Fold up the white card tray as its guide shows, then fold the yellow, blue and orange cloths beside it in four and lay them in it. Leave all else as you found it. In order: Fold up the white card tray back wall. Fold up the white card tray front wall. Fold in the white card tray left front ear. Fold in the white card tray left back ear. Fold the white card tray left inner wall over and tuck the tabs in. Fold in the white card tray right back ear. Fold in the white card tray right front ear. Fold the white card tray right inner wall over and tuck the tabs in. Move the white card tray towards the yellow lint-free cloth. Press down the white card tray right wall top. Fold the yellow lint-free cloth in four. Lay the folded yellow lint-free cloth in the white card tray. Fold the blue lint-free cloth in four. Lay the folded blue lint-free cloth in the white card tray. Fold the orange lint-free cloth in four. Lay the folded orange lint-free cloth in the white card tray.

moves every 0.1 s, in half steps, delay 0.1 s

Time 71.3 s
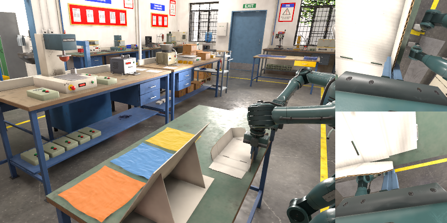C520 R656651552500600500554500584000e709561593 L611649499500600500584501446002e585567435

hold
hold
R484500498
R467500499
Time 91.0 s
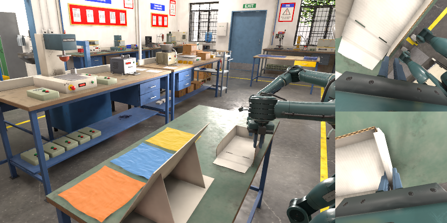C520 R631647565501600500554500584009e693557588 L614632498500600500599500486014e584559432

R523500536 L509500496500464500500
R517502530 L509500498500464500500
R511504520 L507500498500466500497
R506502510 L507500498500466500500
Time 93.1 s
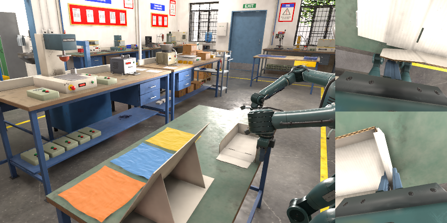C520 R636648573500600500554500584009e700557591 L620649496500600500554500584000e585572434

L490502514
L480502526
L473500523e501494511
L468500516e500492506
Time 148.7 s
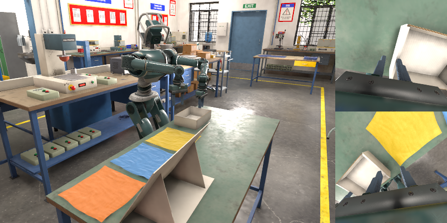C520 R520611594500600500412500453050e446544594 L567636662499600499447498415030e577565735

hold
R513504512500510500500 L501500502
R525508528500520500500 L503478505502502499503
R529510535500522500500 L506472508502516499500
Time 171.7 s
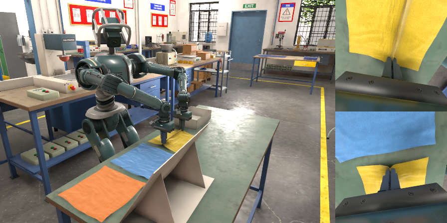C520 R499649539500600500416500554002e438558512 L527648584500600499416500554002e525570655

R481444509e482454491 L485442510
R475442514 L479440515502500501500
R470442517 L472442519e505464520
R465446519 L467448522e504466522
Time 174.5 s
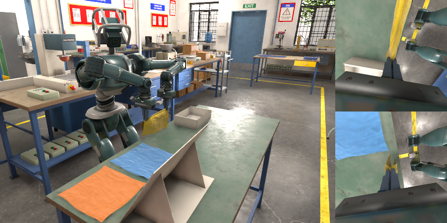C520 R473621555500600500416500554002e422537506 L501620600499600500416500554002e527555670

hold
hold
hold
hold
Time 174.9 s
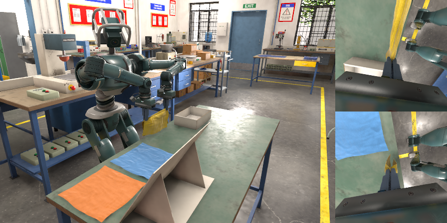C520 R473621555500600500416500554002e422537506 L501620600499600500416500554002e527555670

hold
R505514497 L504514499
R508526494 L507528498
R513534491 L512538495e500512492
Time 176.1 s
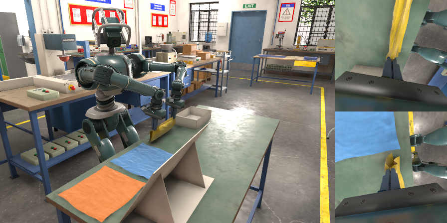C520 R486634547490599506416488553002e431547508 L514633592490599506416488553002e526562662

R540534476507500512500 L538534477507500512500
R538536477507500510500 L535536479507502512500
R535538481507500510500 L533538480507502510500
R530538482507500512500 L530538482507500510500
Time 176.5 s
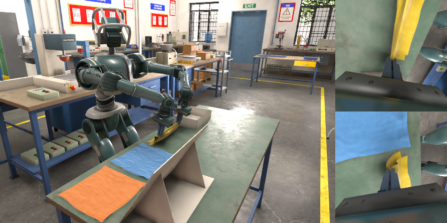C520 R494641542481597512418478552002e438556513 L522640587481597512418478553002e525567654

R530538483505500512500 L528538483507500512500
R525536486506500510500 L523536486506500510500
R518532488504500507500 L518532488504500507500
R513522491503500505500 L513522491503500505500
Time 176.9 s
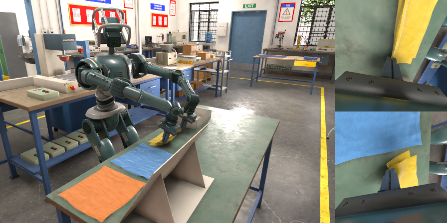C520 R499649538473595517420468551002e445565520 L527648584473595516420469551002e521574644

R509512496503500503500 L508512494503500503500
R504504499 L502506499501500502500
hold
R500500500
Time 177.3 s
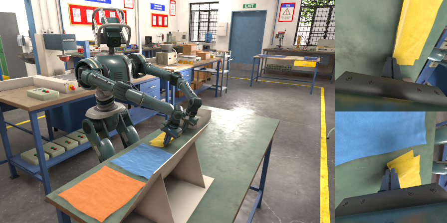C520 R501651538471594518421466551002e448569523 L529650583471594518421466551002e518577639

hold
R501500498500500500512 L501500498500500500512
L502500499
R502500499500500500512 L502500499500500500512
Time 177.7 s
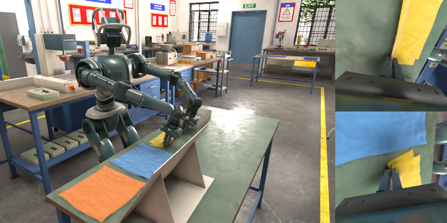C520 R501651537471594518421466551012e448569523 L529650583471594518421466551013e518577639

R504500499 L502498499
R504498499 L503496497
R505492495 L505492495
R508486494500500500506 L508488494500500500506
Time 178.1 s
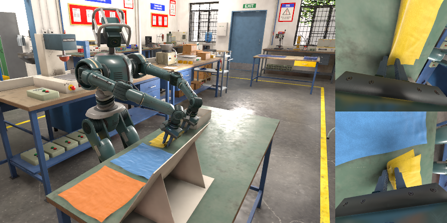C520 R501651537471594518421466551020e448569524 L530650582471594518421466551020e518577639

R512476493497500497500 L512478493499500496500e502480499
R514466494495500495508 L514466494496500493508e510470509
R510458493491500487500 L512456495491500487500
R505452495488500482508e478442469 L507452496490500483508
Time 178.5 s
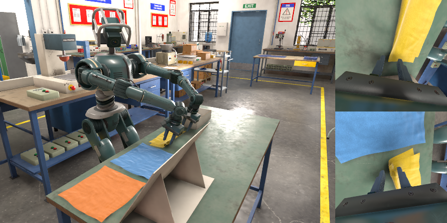C520 R504645536474595516420470551034e448566523 L532644581474595516420470552034e519573638

R501452498489500480500 L502452499489500480500
R498454501490500483500 L499456502489500480500
R495472503493500488500 L499472502493500488500
hold
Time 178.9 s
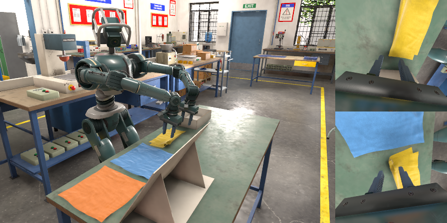C520 R504635535487599508417485553042e443555517 L533634581488599508417486554042e523565647

hold
hold
R489514509497500497492 L478516510497500497493
R476528518496500493500 L457530519494500492500
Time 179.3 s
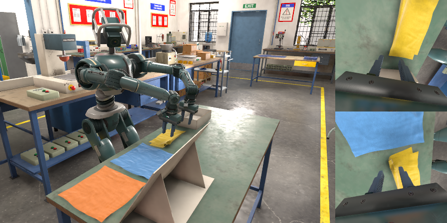C520 R504635536489599507416487553041e442553516 L532634581488599507417486554042e523564648

R471534523494500490493 L447536525493500490493
R473532523494500490493 L450536523494500490493e506500529
R475532522496500493493 L455538520496500493493e504506524
R476532518496500493493 L462536516496498493493e502510515
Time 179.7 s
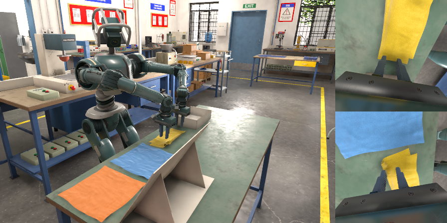C520 R498642541495600503416495554023e439553513 L521642586495600503416495554025e525566655

R478532519495500495493 L465536515496498493493
R480534519497500495494 L467534513497500495493
R488534513 L478532510
R495534505 L490526506
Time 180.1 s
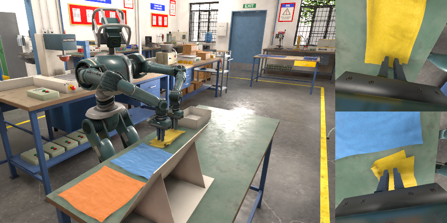C520 R494649545500600500415500553014e438555513 L514649589500600500416500554014e525568658

R498526499 L498520501
R501516498 L500512500
R504506495498496499500 L497506497501496498500
R507504490498492499500 L493504496501492498500
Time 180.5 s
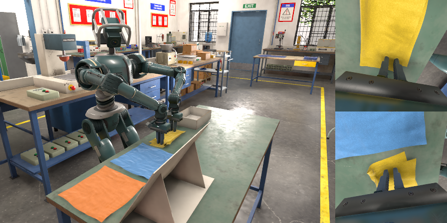C520 R494654545500600500415500553014e438558513 L513653589500600500415500553014e525571658

R508504486500492500500 L490504493500492500500
R508502486500492500500 L490504493499492502500
R508502486500490500500 L488504492499490502500
R508504486500490500500 L487504494500490500500
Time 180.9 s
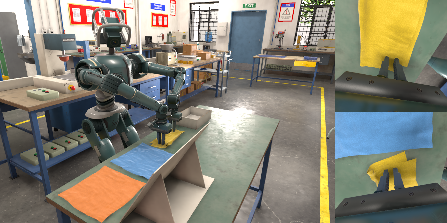C520 R495654542500600500412500548014e438558513 L511653588500600500412500548014e525571657

R509502484500490500500 L487504494500490500500
R508502486500490500500 L490504493500492500500
hold
R501502496 L496504499499498502500
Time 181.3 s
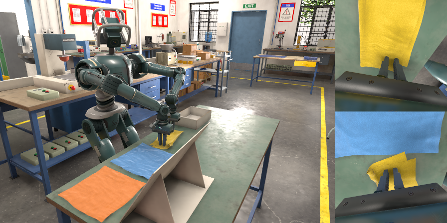C520 R497654539500600500409500542014e438559513 L509653587500600500409501542014e524571655

hold
hold
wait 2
R498492501 L498492501
R491484504500500500495 L493482504502500501495
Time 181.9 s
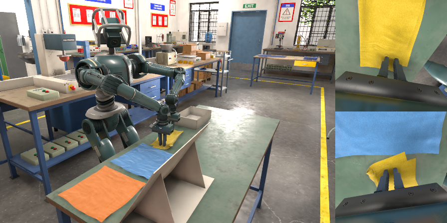C520 R497654539500600500409500541014e438559513 L509653587500600499409500542014e524572655

R466482509500498500500e483476487 L477480516500494500500
R440486514500496500500e473472480 L460486532500488500500
R426498518e465480476 L453498541500488500500
R429508517e463498475 L456508539500490500500
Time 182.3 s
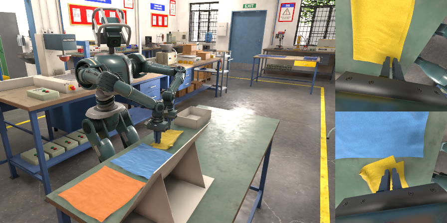C520 R488650542500600500408500540007e434555510 L503649591500600500407500537008e525570658

R454512510e474514482 L470514525
R480512503e484522489 L487514511
R496512501e497516497 L497512503502500501503
R498512501 L499512502502500501503
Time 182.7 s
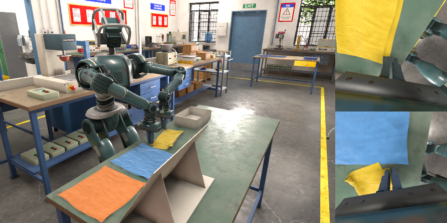C520 R480653544500600500408500540007e429556506 L498652596500600500406500534008e525571661

R496506505500502500500 L505506504500504500503
R493506509500506500500 L510504509500508500497
R495504511500506500500 L514502510500510500500
R495504511499506502500 L514502510500510500500
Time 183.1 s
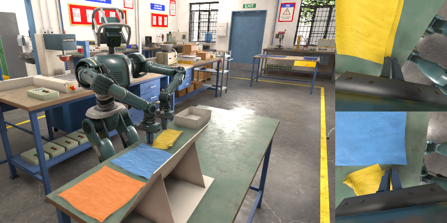C520 R479654545501600500409501542007e429557506 L499653597500600500407500537007e525571661

R493504510499506502500 L516502511500510500500
R493504510502506501500 L516502511500508500500
R492504512502506501500 L516502511500508500500
R492504512499506502500 L514502510500510500500
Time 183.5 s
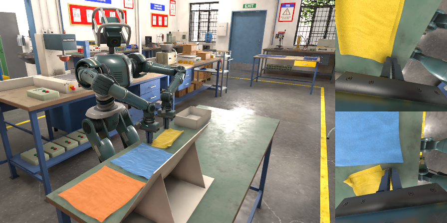C520 R478654547501600500411500546007e429558506 L502653599500600499410500543007e526570664

R493504510499506502500 L514502510502510501500
R493504510502506501500 L516502511502510501500
R493504510502508501500 L516502511500508500500
R495504511 L514502510500508500500
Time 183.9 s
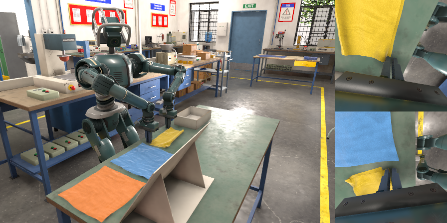C520 R477654549500600500413500550007e430558507 L505653601500600500413500550007e526570667

R496504507499504502500 L509502507
hold
hold
hold
R498490501 L500490500
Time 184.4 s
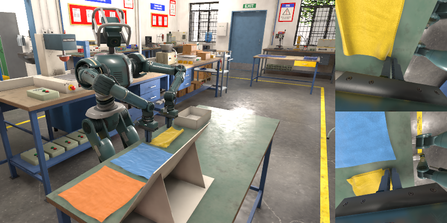C520 R476654550500600500415500553007e430558507 L507653602500600500415500552007e526569669

R498478501500496500503 L499478502500502500504
R502472501500484500500 L506472493500516500500
R501476502500470500505 L514474487500530500503
R501478502500464500500 L519476483500536500500e503478490
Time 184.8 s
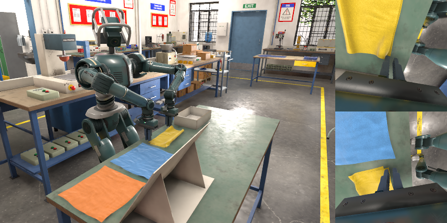C520 R476650551500600500412500548010e429556506 L507649602500600500417500556011e526567669

R501478502500462500503e499480502 L519476483500538500500e501478488
R501478504500462500500 L518478482500538500500e501482488
R504480507500462500500 L518482480500538500505
R504486509498462499500 L517486476499538502500
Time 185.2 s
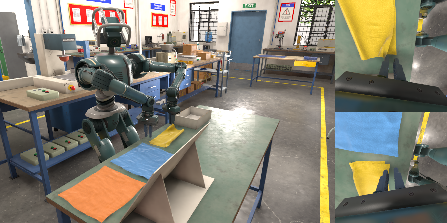C520 R476645551500600500403500522016e429552507 L511644599500600500436500577014e527563667

R506488510498462499504 L517488469501538504500
R507492512496462499500 L518492468501538504500
R506496514497462497500 L516496465499538504504
R506496514497462497500 L516496467499538504500
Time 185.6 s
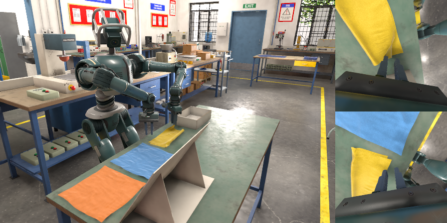C520 R478643553501600498400501494020e431551508 L515642592498600501460498592019e526563662

R508496515497464497504e514490510 L514494465501538504500
R508496515497462497500e515488513 L516494465501538504500
R506496514496462499500 L516496465499538504504
R506494514496462499500 L516496465499538504500
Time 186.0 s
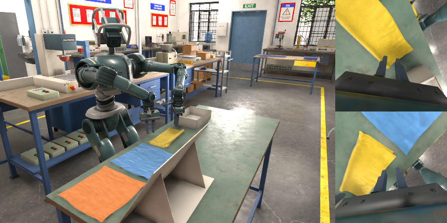C520 R479642557504600497406503466024e434549510 L518641585495600502487497599023e525564655

R508494515497462497504 L514494465499538504500
R508496517497464497500 L512496466499538504500e490500462
R511498520496464499500 L510498465499538504504
R514500523496464499500 L504500464499538502500
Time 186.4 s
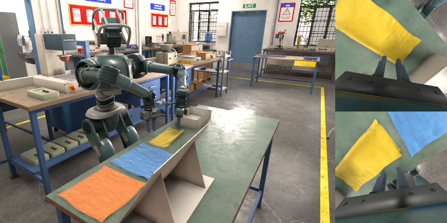C520 R481641560507600495419503442028e436548512 L521640578492600504515498599027e523565647

R517502528498464499504 L496502463499536504500
R520502531498468499500 L490502462499532504500
R522504533498472499500 L488504463498528501500
R522504533498478499500 L483506466498522501500
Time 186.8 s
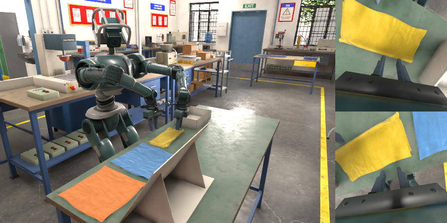C520 R484641566508600495437501423032e441548516 L521640570491599506541499591031e520566639

R522506531498486499500 L480506467498514501500
R523506529498492499500 L480506469500508500500
R519506528500494500500 L481506472500506500500
R512504518 L487504482
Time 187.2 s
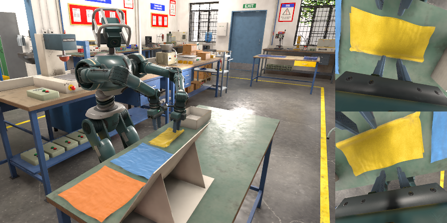C520 R489642572509599494447500415032e447550522 L517641563491599506551500586031e516568632

R505502505500500500500
hold
hold
R504524499500494500500 L498526508500494500503e501504502
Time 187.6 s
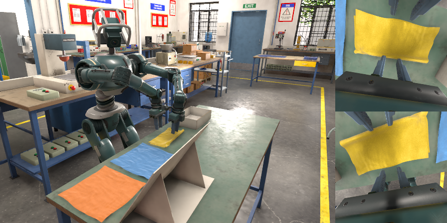C520 R491643575509599495448500415032e448551524 L515641560491599506553500585031e515569629

R509548498498490501500 L496548513501488498500
R507552498498492501500 L497550510
R504536499e508520509 L499536502
R500522500e505508505 L500524500
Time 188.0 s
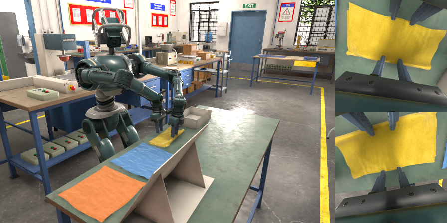C520 R492650574508599494452499412032e450556525 L515649562491599506548499588034e515572630

R500514500 L500514500
R500510500 L500510500
R500508500 L500508500
R500508500 L500508500
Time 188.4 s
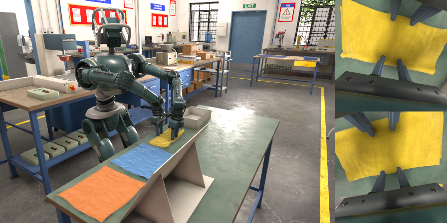C520 R492653574509599494452499412032e451557526 L515653562491599505548499588033e514574630

hold
hold
R498508499502500501494 L499506502501500502493
hold
